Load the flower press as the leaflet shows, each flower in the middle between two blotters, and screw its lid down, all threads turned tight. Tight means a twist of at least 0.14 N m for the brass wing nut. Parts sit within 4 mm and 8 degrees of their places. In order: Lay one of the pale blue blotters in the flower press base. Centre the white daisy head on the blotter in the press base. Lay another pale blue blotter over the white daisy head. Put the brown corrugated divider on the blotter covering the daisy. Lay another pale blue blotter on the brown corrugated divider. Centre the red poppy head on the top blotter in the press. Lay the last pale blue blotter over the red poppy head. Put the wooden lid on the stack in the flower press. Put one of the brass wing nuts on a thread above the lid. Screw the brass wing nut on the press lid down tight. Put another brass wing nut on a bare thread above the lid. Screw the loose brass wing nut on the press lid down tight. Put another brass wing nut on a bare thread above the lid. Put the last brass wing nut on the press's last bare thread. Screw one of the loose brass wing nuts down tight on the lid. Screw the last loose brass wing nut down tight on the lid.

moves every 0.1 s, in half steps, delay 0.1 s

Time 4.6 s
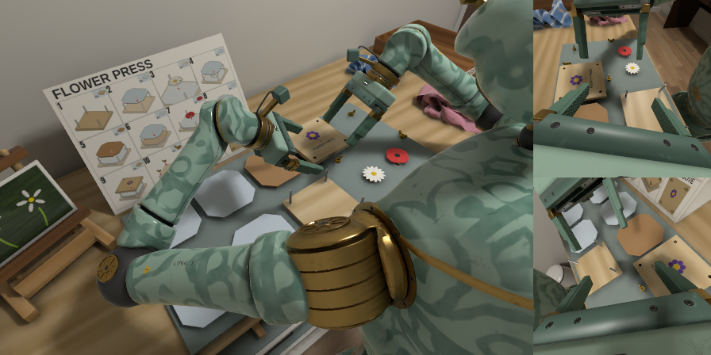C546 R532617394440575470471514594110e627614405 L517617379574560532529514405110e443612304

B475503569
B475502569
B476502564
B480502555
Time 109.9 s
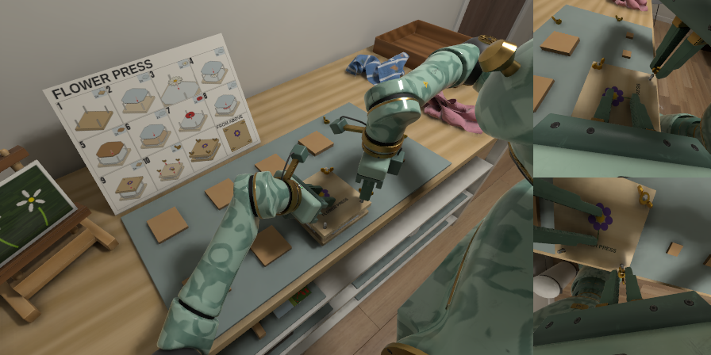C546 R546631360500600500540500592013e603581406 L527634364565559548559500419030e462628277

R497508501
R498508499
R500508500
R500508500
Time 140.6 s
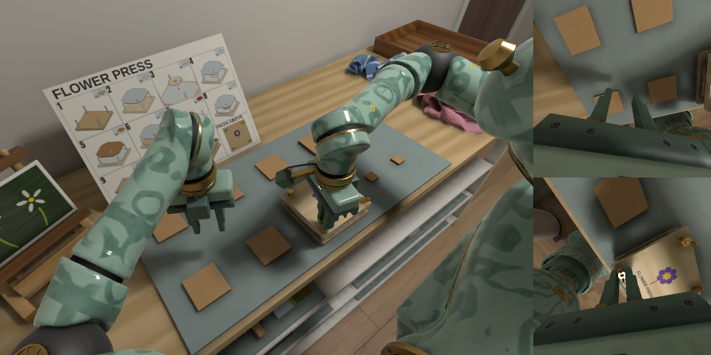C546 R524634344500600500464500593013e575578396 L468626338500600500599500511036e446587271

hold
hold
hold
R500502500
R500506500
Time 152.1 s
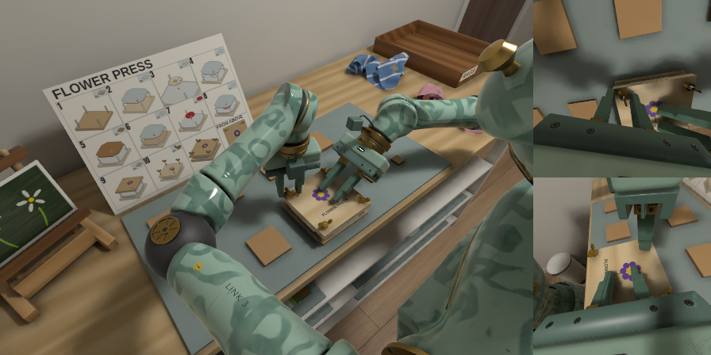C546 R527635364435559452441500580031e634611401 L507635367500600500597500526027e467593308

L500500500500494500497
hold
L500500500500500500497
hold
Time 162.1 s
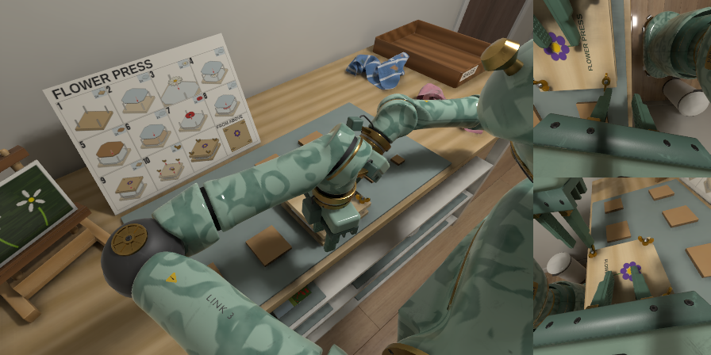C546 R527635364435559452441500580031e634610401 L522633336500600500534500406035e460584300

L513500531
L530500524
L539500516
L541500511
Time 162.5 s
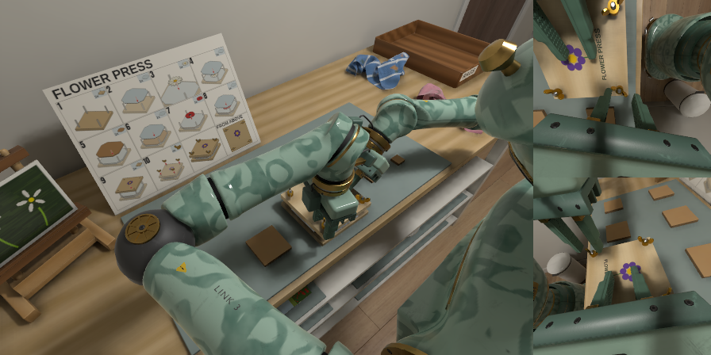C546 R527635364435559452441500580031e634610401 L523634343500600500535500406036e463585304

L535500494
L528500477
L517500465
L506500462
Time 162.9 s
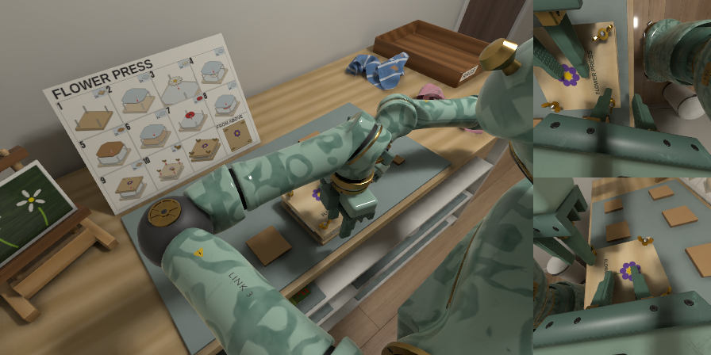C546 R527635364435559452441500580031e634610401 L531634342499600500534500406036e467585309

L485500468
L469500478
L460500486
L456500493
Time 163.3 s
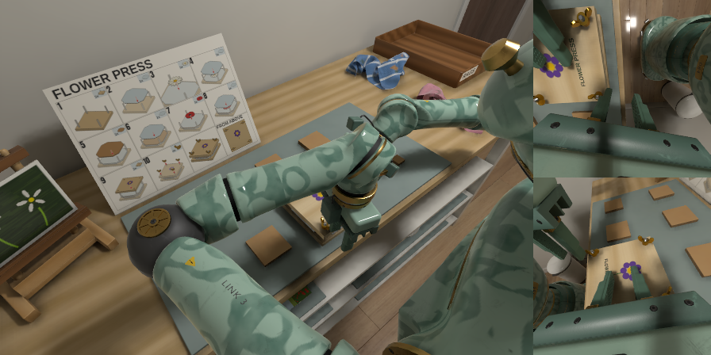C546 R527635364435559452441500580031e635610401 L529634335500600500534500406036e464586305

L462500507
L472500523
L483500535
L494500538
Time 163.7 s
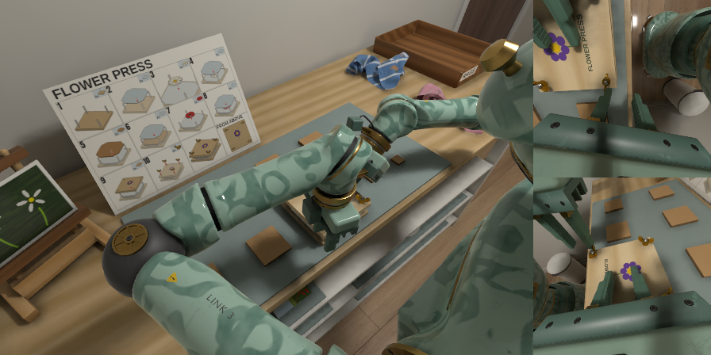C546 R527635364435559452441500580031e634610401 L522634336500600500534500406035e460585300

L513500533
L526500523500496500497e523508528
L521502515502486501500
L510504509502474501497
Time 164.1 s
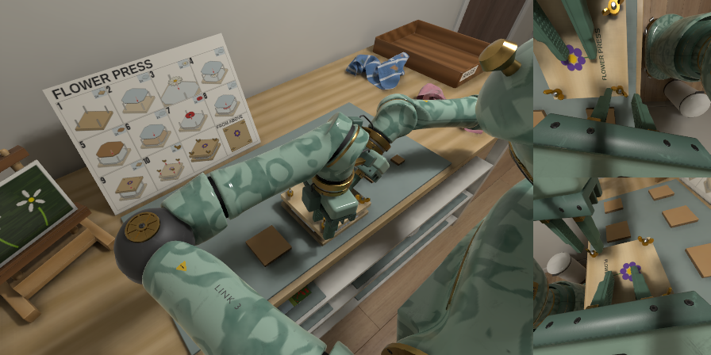C546 R527635364435559452441500580031e634610401 L523634343500600499535500406033e463584304

L500506506500468500500
L498506506501470498497
L499502504501482498500
L500500500500494500497
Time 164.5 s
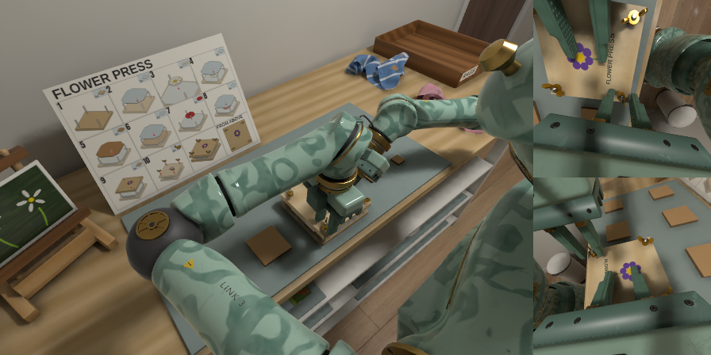C546 R527635364435559452441500580031e634610401 L524635345500600500554500416027e464587306

hold
L500500500500500500497
hold
L500500500500500500497
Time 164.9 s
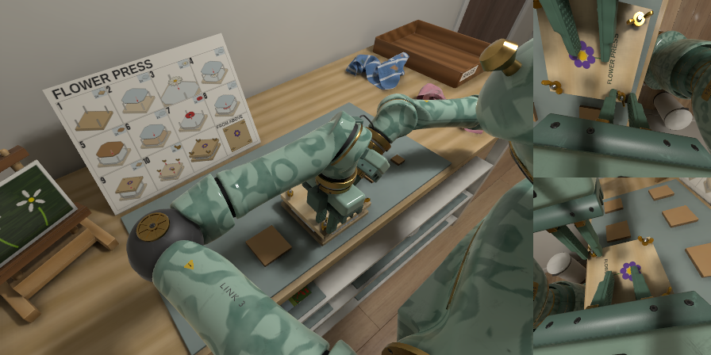C546 R527635364435559452441500580031e634610401 L524635345500600500556500417021e464587306

hold
L500500500500500500497
hold
L500500500500508500497
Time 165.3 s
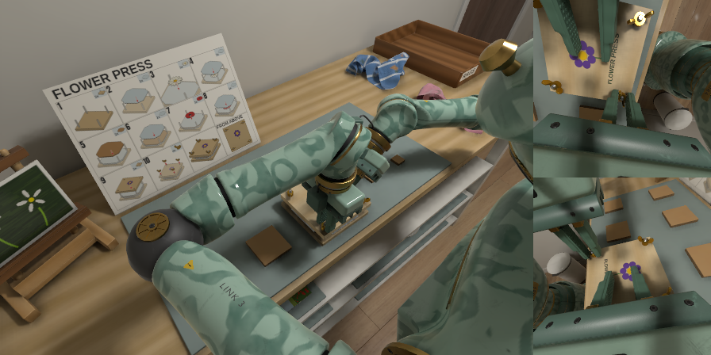C546 R527635364435559452441500580031e634610401 L524635345500600500556500417015e464587306

L500500500500544500500
L500500500500584500497
L500500500500606500500e500472500
L499500502500604500500
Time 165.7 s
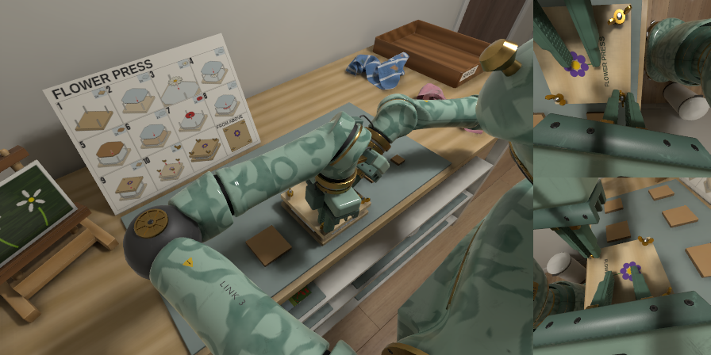C546 R527635364435559452441500580031e634610401 L524635344500600500528500404012e464584305

L499500502500566500500
L499500502502526501508
hold
L499500502500502500508
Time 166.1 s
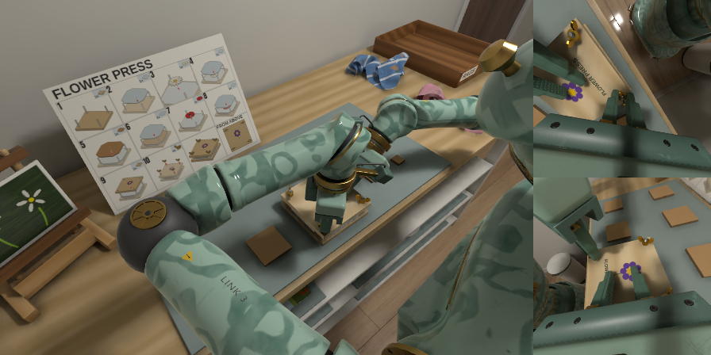C546 R527635364435559452441500580031e634611401 L524635344500600500480500402014e464581305

hold
hold
L499500502502502501522
hold
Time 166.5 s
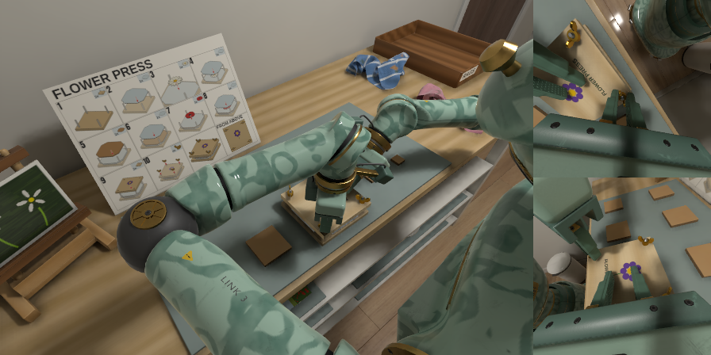C546 R527635364435559452441500580031e634611401 L524635344500600500480500402014e464581305

hold
hold
R501506498 L500496500
R501494498 L500486500
R500478500 L500470500
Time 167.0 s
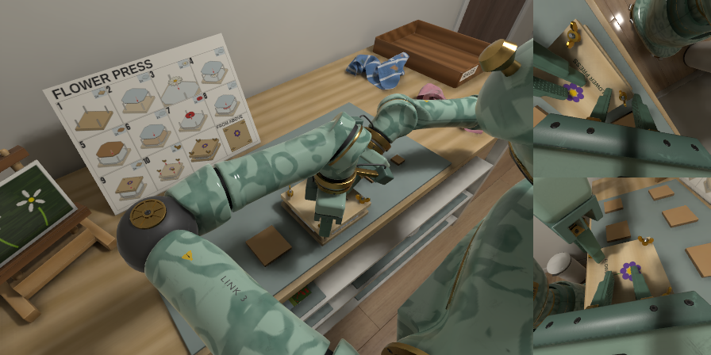C546 R527635364435559452441500580031e634610401 L524635345500600500479500402036e464580305

R504452501 L497452497
R513438506500498500540 L489440495499498497540
R525444514500500500540 L479446493501490490540
R535458523503500499540 L469462492504482480540
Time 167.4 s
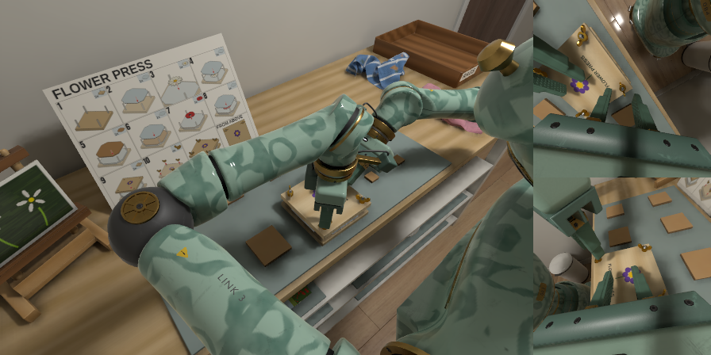C546 R528627365436560452440500580048e634607402 L523626344500600500479500402045e463574304

R546464533503500499540 L455472490506478475535e451532435
R557468541501500498500 L443476489506476473500
R562474542501500496500 L441480488504476474500
R560476542 L443482489504476474500
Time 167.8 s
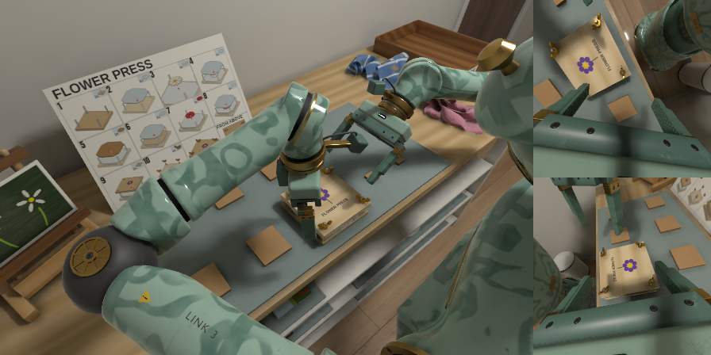C546 R538619372436561453441500581110e644600401 L514619343517598505495506400110e454579291

R558478541503498499500 L445484489506476475500
R557480541 L445484489506476475500
R553482537501500496500 L449486488505478476500
R545484531 L457488491504482480500
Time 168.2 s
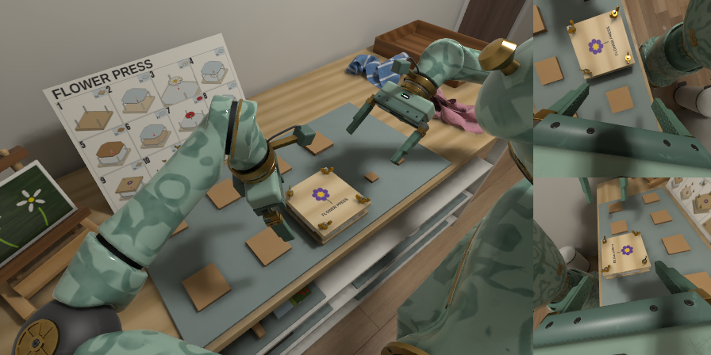C546 R550614381437563454440499580110e656594396 L502615340534593514514509401110e447585274

R531488522 L470492495502488486500
R519494514 L482494497502492492500
R510498507 L492498498501496496500
hold
